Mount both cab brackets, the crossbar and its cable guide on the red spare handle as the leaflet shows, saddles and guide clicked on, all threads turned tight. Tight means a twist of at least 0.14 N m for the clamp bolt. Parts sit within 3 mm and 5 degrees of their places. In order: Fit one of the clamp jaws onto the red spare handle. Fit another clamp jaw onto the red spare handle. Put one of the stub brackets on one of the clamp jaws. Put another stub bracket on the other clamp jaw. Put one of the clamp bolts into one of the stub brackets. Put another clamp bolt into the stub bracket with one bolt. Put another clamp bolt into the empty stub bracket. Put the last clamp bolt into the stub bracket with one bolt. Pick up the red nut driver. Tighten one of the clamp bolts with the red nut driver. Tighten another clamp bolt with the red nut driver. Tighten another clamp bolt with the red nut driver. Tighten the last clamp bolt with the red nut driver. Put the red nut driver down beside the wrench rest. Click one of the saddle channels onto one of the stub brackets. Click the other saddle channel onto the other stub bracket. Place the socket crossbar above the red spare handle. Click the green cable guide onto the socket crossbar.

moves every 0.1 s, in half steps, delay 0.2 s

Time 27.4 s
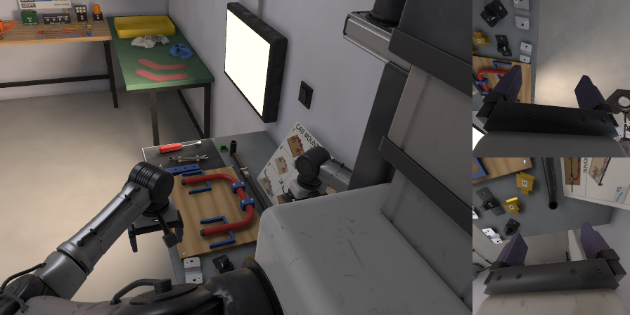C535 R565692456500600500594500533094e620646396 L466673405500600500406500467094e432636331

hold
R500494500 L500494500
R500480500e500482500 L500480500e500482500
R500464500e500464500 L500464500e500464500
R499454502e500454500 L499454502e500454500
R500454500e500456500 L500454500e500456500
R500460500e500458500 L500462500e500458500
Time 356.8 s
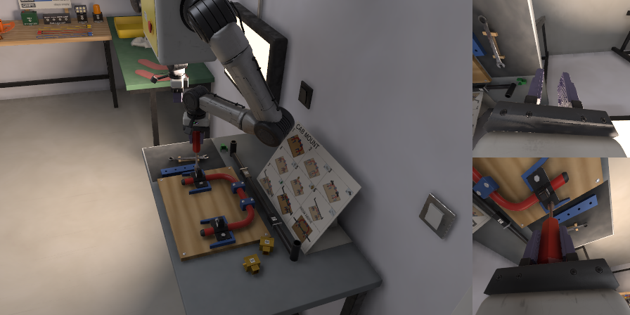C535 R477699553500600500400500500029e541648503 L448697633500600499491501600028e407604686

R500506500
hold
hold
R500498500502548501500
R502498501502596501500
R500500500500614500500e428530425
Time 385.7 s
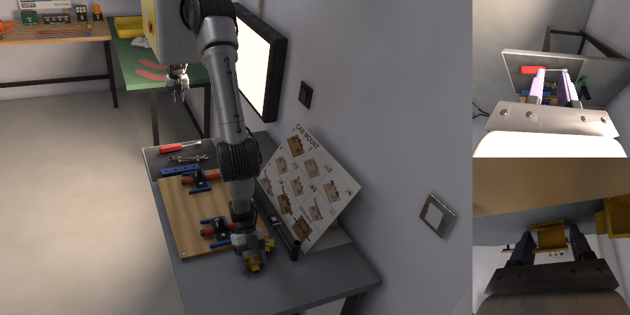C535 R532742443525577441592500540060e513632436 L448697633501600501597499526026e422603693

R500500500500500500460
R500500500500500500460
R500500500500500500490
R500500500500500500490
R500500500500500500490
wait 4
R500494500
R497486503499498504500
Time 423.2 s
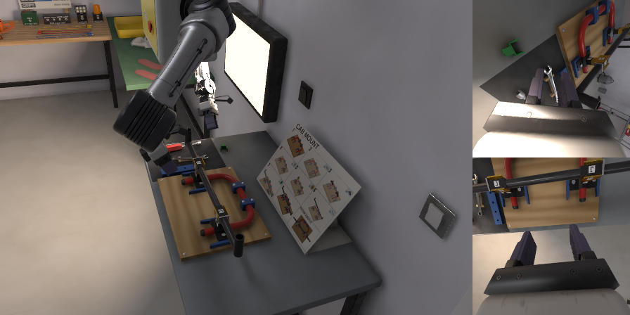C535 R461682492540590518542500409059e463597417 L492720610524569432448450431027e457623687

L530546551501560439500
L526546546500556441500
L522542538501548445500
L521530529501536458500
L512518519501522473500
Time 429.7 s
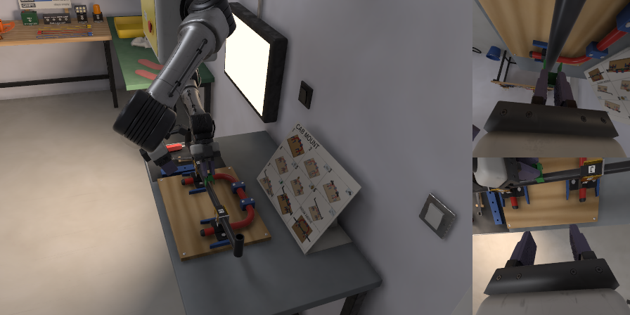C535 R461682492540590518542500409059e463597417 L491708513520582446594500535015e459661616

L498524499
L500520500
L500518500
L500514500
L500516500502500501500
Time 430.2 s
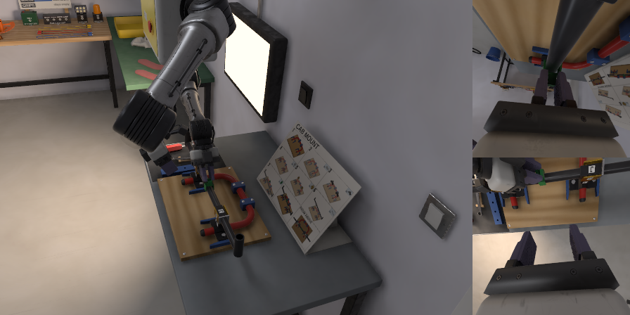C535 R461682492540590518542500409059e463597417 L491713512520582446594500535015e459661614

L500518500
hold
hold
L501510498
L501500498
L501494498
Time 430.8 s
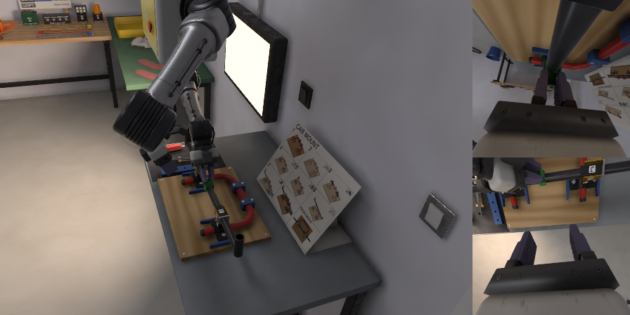C535 R461682492540590518542500409059e463597417 L491714512520582446594500535015e459661615

L501488498
L501486498
hold
hold
hold
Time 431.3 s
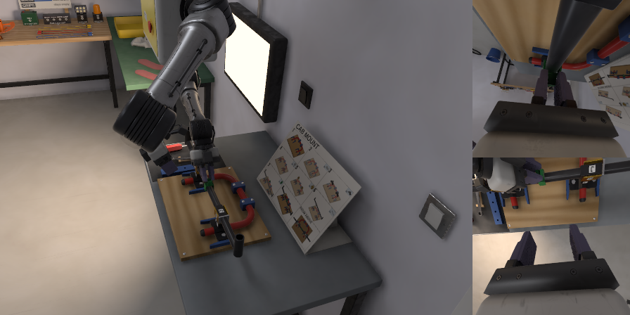C535 R461682492540590518542500409059e463597417 L491713512520582447594500535015e459661614

hold
L500500500
L500504500
L499504502
L499502502500500500514
hold
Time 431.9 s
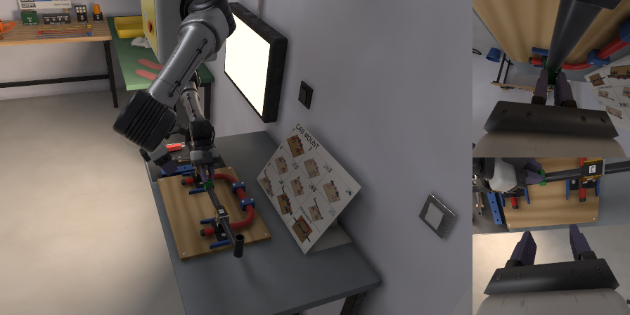C535 R461682492540590518542500409059e463597417 L491714512520582446594500535015e459661614

hold
hold
hold
hold
hold
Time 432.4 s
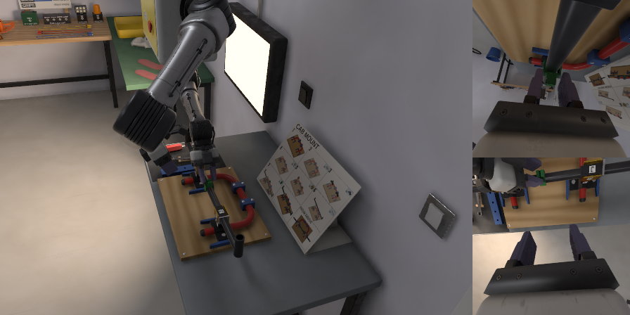C535 R461682492540590518542500409059e463597417 L491714512520582447594500535029e459661614

hold
L500494500
L500484500
L499470502e507500509
L501458504500500500531
L499444508
L495434513
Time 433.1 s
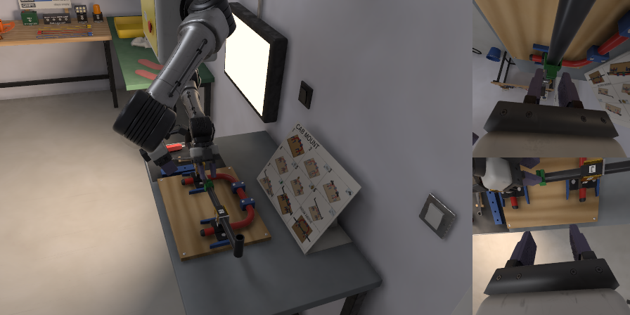C535 R461682492540590518542500409059e463597417 L491706513520582447594500535029e460661616

L493426519
L492424523
L492428521
L494438517
L497454514
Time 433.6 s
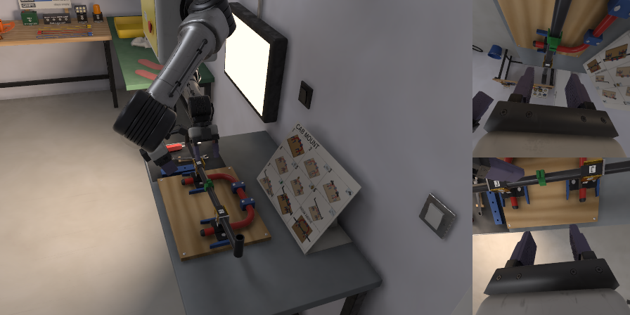C535 R461682492540590519542500409059e463597417 L489687518520582446594500535060e459661621

L497470508
L499486504
L500496500
hold
hold
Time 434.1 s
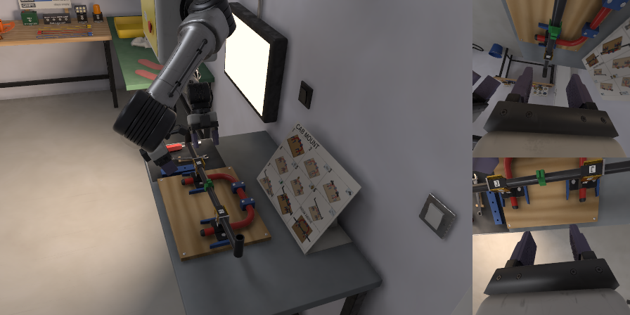C535 R461682492540590518542500409059e463597417 L488681520520582447594500535060e459661622

hold
hold
hold
hold
hold
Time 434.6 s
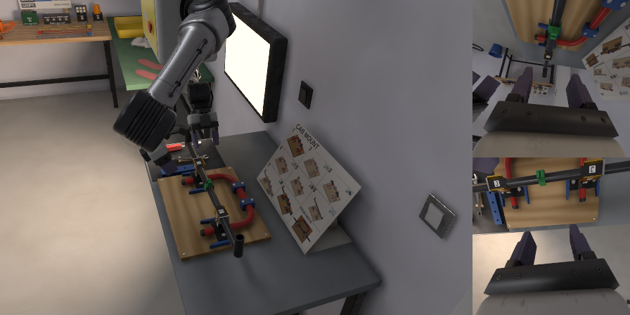C535 R461682492540590518542500409059e463597417 L488681520520582446594500535060e459661622

hold
hold
hold
hold
hold
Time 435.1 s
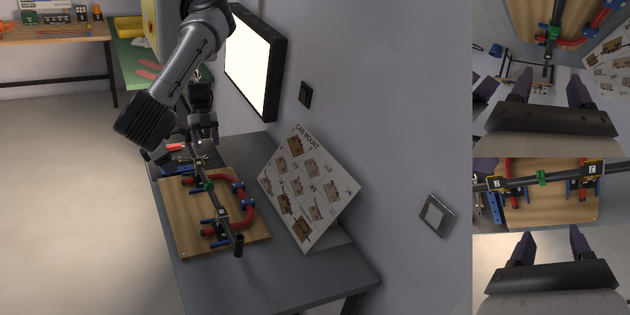C535 R461682492540590518542500409059e463597417 L488681520520582446594500535060e459661622

done
